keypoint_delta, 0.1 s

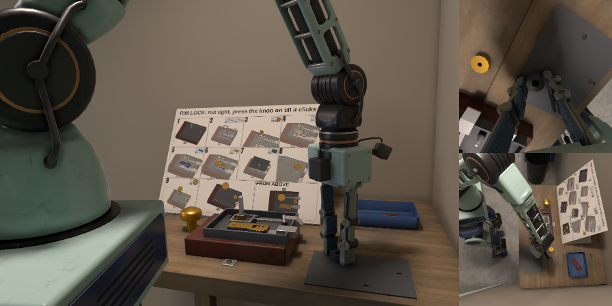R 179 278 612, 0 100 0, 43 0 -90, 29. Base. Camera 304, -1 16 99, 100 5 0

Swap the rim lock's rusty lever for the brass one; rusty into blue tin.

R500495500506500488494500512 B500500500
